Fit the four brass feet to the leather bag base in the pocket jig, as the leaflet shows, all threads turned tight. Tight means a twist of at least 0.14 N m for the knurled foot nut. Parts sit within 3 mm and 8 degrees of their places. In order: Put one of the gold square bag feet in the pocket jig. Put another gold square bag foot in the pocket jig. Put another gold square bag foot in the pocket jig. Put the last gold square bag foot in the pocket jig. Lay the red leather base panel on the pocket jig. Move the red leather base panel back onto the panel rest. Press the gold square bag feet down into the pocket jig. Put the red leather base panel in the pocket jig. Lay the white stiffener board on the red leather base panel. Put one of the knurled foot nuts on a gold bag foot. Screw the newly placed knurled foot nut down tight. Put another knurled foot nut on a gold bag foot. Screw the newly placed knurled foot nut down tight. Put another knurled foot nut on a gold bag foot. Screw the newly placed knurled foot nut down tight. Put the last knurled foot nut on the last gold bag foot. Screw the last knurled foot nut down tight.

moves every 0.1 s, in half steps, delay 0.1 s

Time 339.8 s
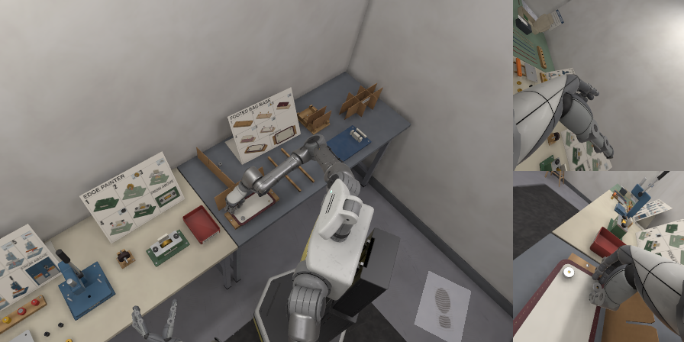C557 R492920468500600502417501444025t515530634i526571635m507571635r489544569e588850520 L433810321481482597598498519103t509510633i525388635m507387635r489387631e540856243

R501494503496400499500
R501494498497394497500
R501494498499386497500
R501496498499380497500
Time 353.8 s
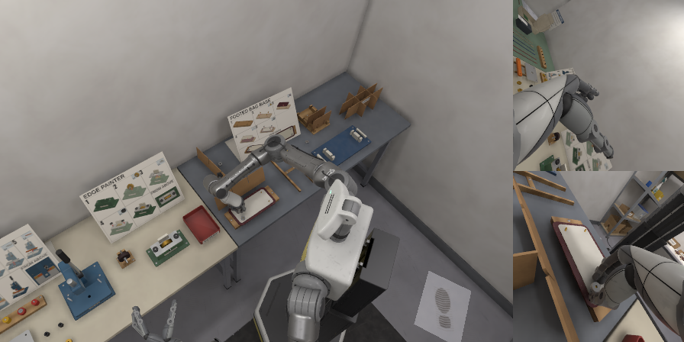C557 R492920468499600499598501482025t515530634i526571635m507571636r489544571e540838504 L432810321481482597598498519103t509510633i525388635m507387635r489387631e540856242

hold
R504498501503496499500
hold
Rt500503500i500499500m500497500
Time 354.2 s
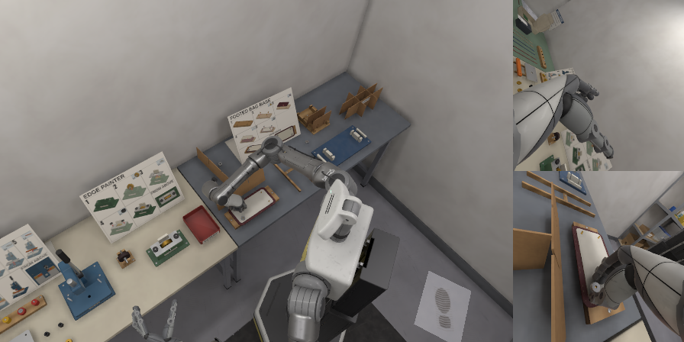C557 R492920469500600500600500502025t515530634i526571635m507571636r489544571e537837502 L433810321481483597598498519103t509510633i525388635m507387635r489387631e540856243

Rt501506500i500496500m500494500
R502498501i500496500
Rt500503500i500496500m500494500
Rt500500499i500495500m500494499
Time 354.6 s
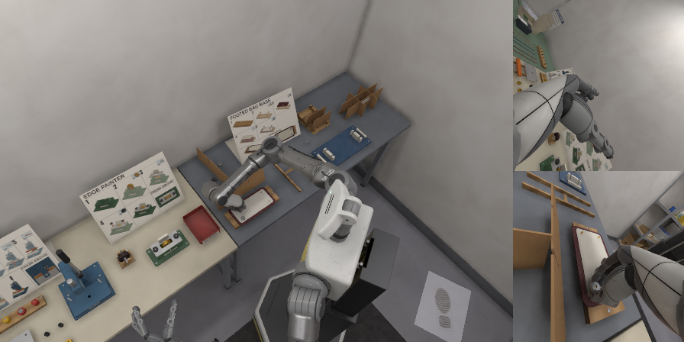C557 R492920468500600500600500502017t516534635i526567635m507566636r489544571e537837501 L432810321481482597598498519103t509510633i525388635m507387635r489387631e540856242

Rm500499499
Ri500495500
Rt501506499i500500499m500497499
Rt501511498i499498499m500494499r500500498
Rt501511498r500500497
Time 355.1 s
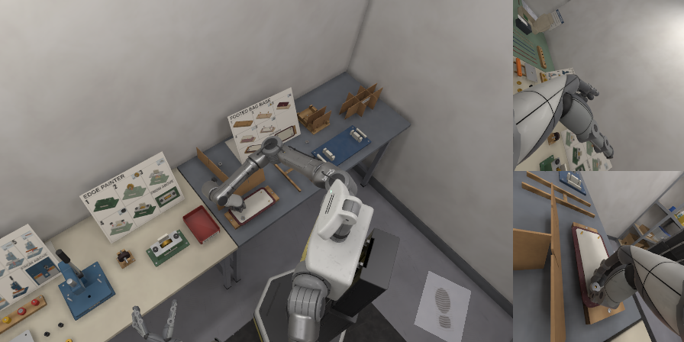C557 R492920468500600500600500502016t516533634i526564636m507565635r489544571e537837501 L433810321481482597598498519103t509510633i525388635m507387635r489387631e540856242

R502498501499510502500t501509498i499497499m500495498r500500497
R504500501499554502500t501508498r500500497
R504500501500596500500t501508498m499494497r500500497e535508527
R503498503498616499500t501509498i499496499r500500497
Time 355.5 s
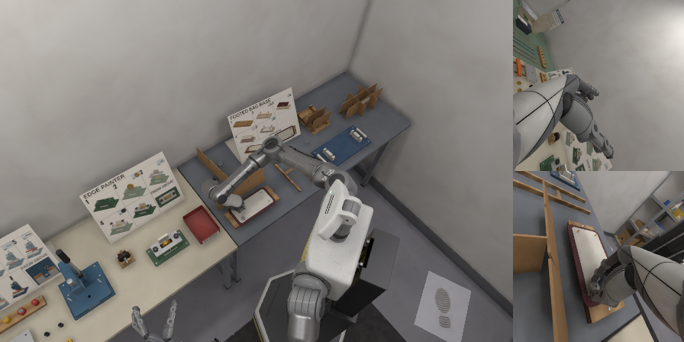C557 R492920468499600500599501486014t516534634i526565635m507564636r489544568e538838503 L432810321481482597598498519103t509510633i525388635m507387635r489387631e540856242

R504498501497620501500t501510498r500500497
R504500501497622501500t501511497i499495499r500501497e582506556
R504498501497620501500t501512496i499495498r500501497
R504498501497620501500t501512496m500494498
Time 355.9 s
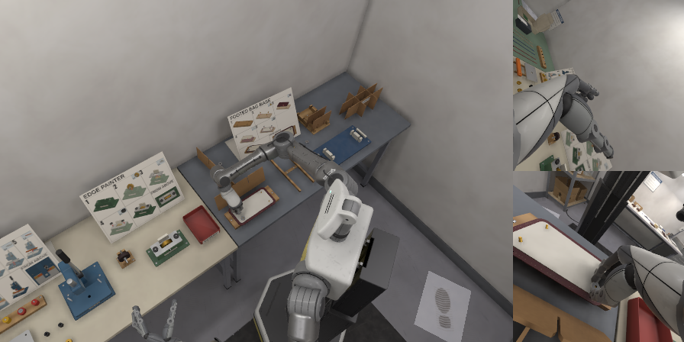C557 R492920468500600501554501416013t516534635i525564635m506563635r489544564e552840512 L433810321481483597598498519103t509510633i525388635m507387635r489387631e540855242

R504500501497620501500t501512497r500501498
R504500501499614502500t500511497
R504500501499608504500t500511497r499501499e593516524
R505500498497604503500t500511497r499501499e608574495
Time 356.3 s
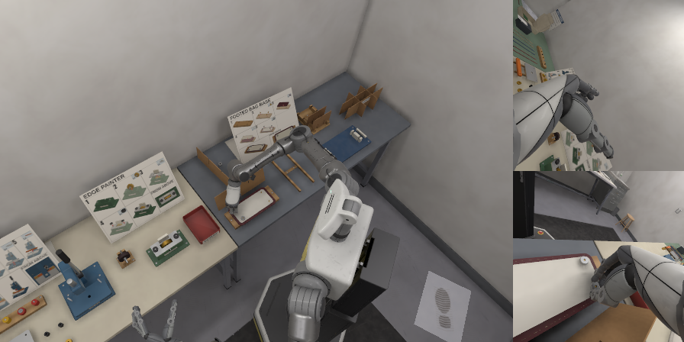C557 R492920469501600502471502404013t516535634i526565635m506563636r489545561e573840521 L433810321481482597598498519103t509510633i525388635m507387635r489387631e540855242

R505498498497606503500t500511497e611618467
R505500498499614504500t500511497
R503500499501618504500t500511497
R501498498503620503500t500511497
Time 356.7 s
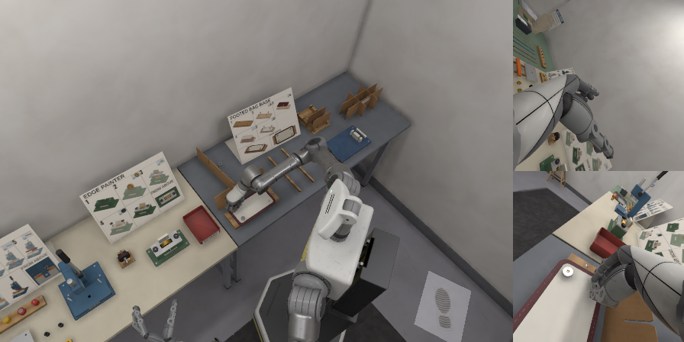C557 R492920469502600500417501444013t516535634i526564635m506563636r488546560e593859515 L433810321481483597598498519103t509510633i525388635m507387635r489387631e540855242

R501500498503622503500t500511497
R501500498503624503500t500511497
R503498499504622501500t500511497
R501498498503622499500t500511497
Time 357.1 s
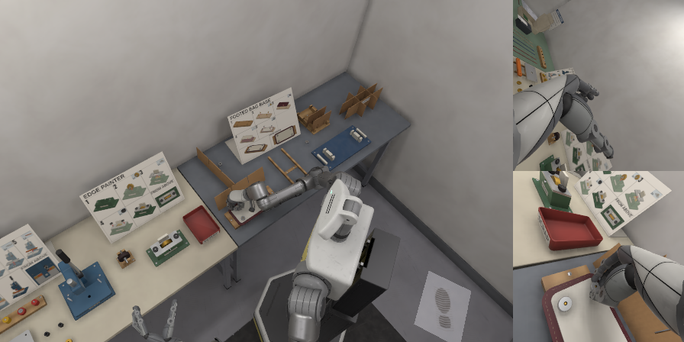C557 R492920469500600498408500538013t516535634i526564635m506563636r488546560e597886490 L433810321481483597598498519103t509510633i525388635m507387635r489387631e540856242

R501498498503620499500t500511497e419548361
R501498496503590499500t500511497
R503498497504544499500t500511497
R503498499t499511497
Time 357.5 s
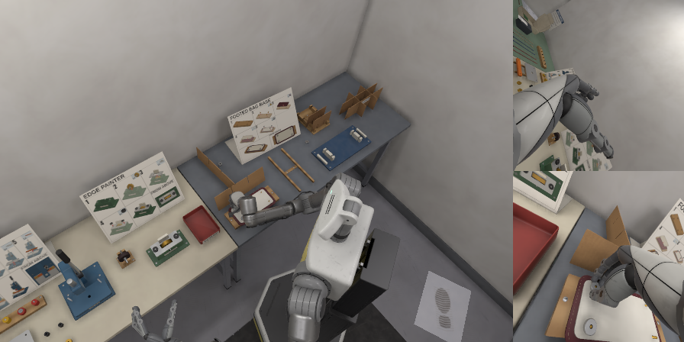C557 R492920468499600498458501591013t516535634i526564635m506563636r488546560e584897464 L432810321481482597598498519103t509510633i525388635m507387635r489387631e540856243

Rt499511497
Rt499507498i499497499m500496498
Rt499504499i500498500m500498499
R502498501500504500500t500501500i500499500m500499500
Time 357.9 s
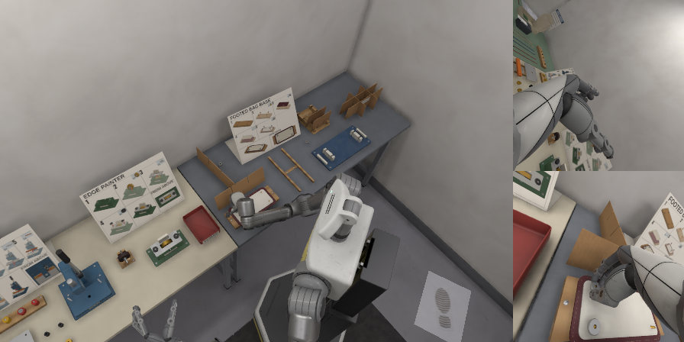C557 R492920468499600500468500595013t516535634i526564635m506563636r488546560e582897462 L433810321481482597598498519103t509510633i525388635m507387635r489387631e540856243

R502498501500484500500t500499500i500500499m500500499
R502498501500436500500i500501500m500501500e541484571
R502498501500396500500t500499500i500501500
R503496503498380499500t500499500i500502500m500501500e567444636
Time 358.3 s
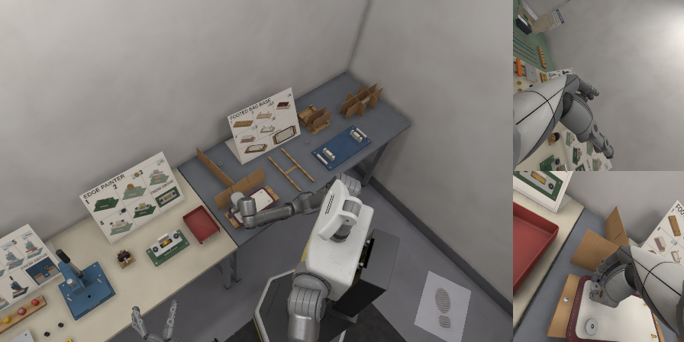C557 R492920468500600501451500587016t516533635i526566635m506565636r488546560e586896468 L432810320481482597598498519103t509510633i525388635m507387635r489387631e540856243

R504496501497378501500t499496500i500504500m500504500
R504498501497380501500t499496499m500507499r500498505e538402640
R504498501497378501500t500498499i500503500m500505499
R504496501496378501500r501499506
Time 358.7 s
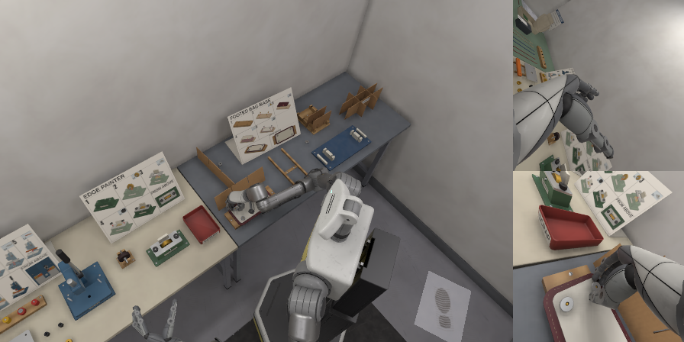C557 R492920468501600502402500517024t515530634i526569635m506569636r488546561e598881496 L433809321481482597598498519103t509510633i525388635m507387635r489387631e540856243

R503496503494382500500t500501500r501499506
R502494507496388501500r501499506
R502494507496390501500r500499504e411386547
R501496504496392499500
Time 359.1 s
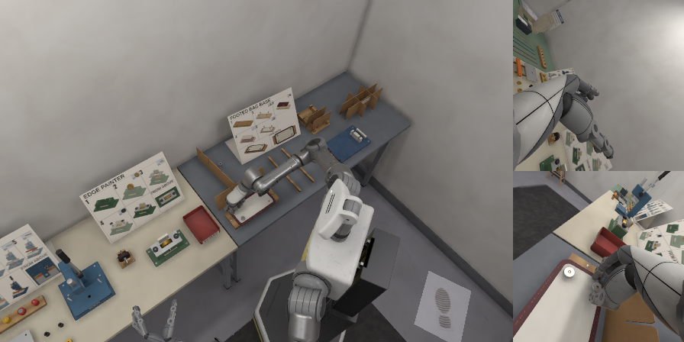C557 R492921468501600502417502444025t515530634i526571635m506572635r489544568e589853519 L433810321481483597598498519103t509510633i525388635m507387635r489387631e540856243

R500494500496388499500
R500494500496384499500
R501494498499380497500
R501496498499378497500
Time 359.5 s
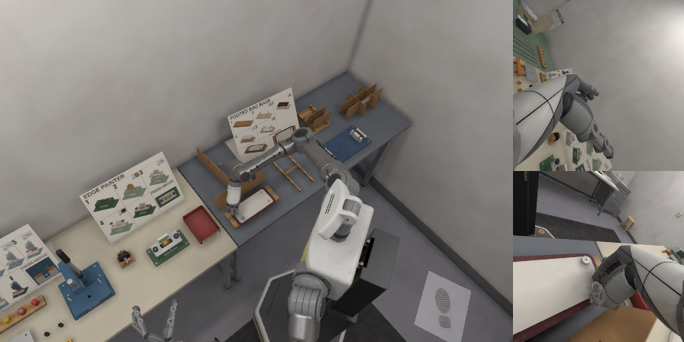C557 R492920469498600501494501400025t515530634i526570635m506572635r489543571e570842519 L433810321481482597598498519103t509510633i525388635m507387635r489387631e540856243

R501496498501378496500
R500496500501378496500
R500496500503380499500e412486442
R502498501503378499500
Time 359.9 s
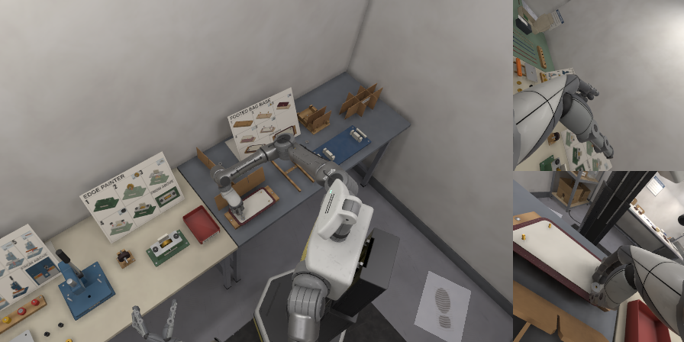C557 R492920469499600499573500432025t515530634i526570635m506572635r489543571e549842509 L432810321481482597598498519103t509510633i525388635m507387635r489387631e540856243

R502498501504386499500e432466457
R502498501504426499500
R502496501503472499500
hold
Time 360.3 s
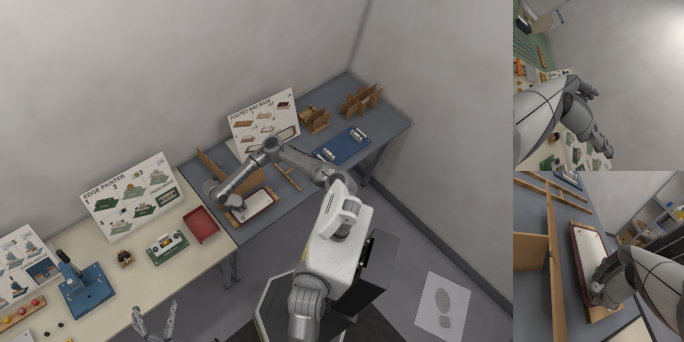C557 R492920468499600499600501500025t515530634i526570635m506572635r489543571e537836502 L432810321481482597598498519103t509510633i525388635m507387635r489387631e540855243

hold
hold
hold
Rt500502500i500498500m500497500
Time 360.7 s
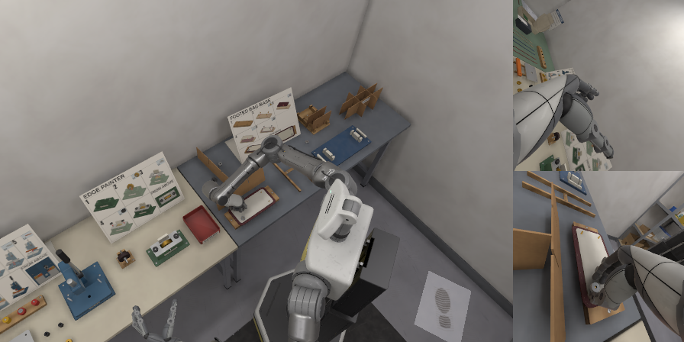C557 R492920468500600500600500502025t515530634i526570635m506572635r489543571e536836502 L433810321481482597598498519103t509510633i525388635m507387635r489387631e540855243

Rt501504500i500496500m500496500
Rm500496500
Rt501504500i500496500m501496500
Rt500498500i500496500m501496500
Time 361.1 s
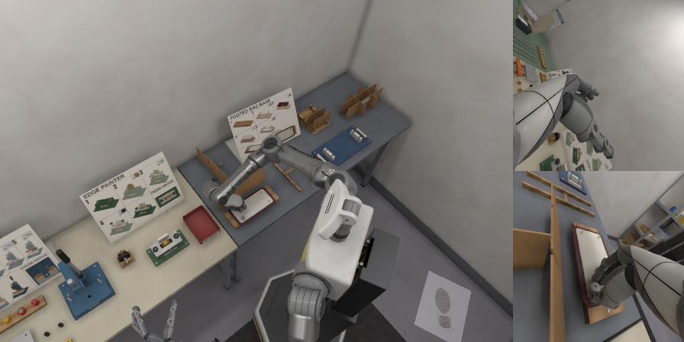C557 R492920468500600500600500502019t516532634i526567635m506568635r489543571e536836502 L432810321481482597598498519103t509510633i525388635m507387635r489387631e540855242

Ri500496500m500496500
Ri500498500m499500500
Rt501506499m500499499
Rt501510498i499498499m500497499r500501497
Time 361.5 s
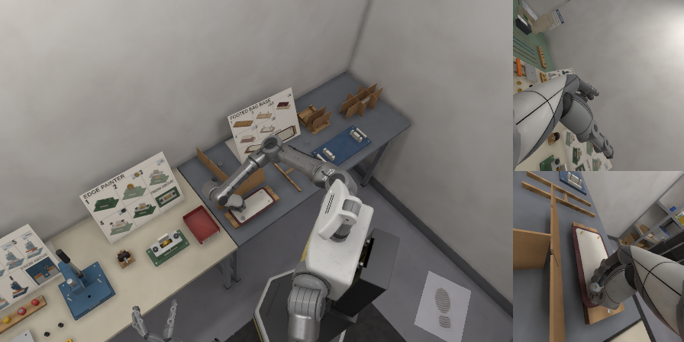C557 R492920468500600500600500502018t515531634i526564635m507565635r489543571e536836502 L433810321481482597598498519103t509510633i525388635m507387635r489387631e540855242

Rt501509498m500497499r500500497
R502500501500526500500t500508499i499497499r500500497e501498503
R502500501500572500500t500507499i499496499m500497499r500500497
R504498501500606500500t500508498m500496498r500500497
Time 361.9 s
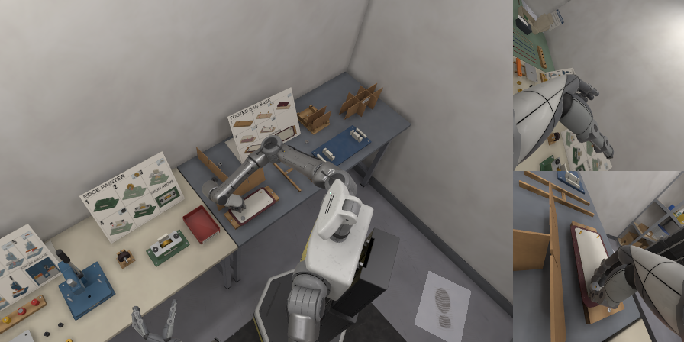C557 R492920468500600500600500495015t516533634i526564635m507565635r489544568e537836502 L432810321481482597598498519103t509510633i525388635m507387635r489387631e540855243

R503500503498620499500t500509497i499495498r500500497e560510546
R503500503497622501500t500510497m500495498r500501497
R504498501497620501500t500511497r500501497
R504498501497620501500t500510498r500501497e595502557
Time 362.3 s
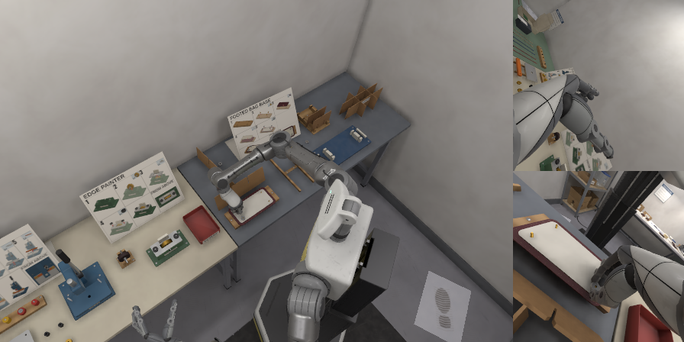C557 R492920468500600501564501424014t516534634i526564635m507565635r489544564e549838511 L433810321481483597598498519103t509510633i525388635m507387635r489387631e540856242

R504500501497620501500t500510498
R504500501499618502500t500510497r500501498
R504500501499608504500t500510497m499494498
R504500499497602503500t500510497r500502499e593530518
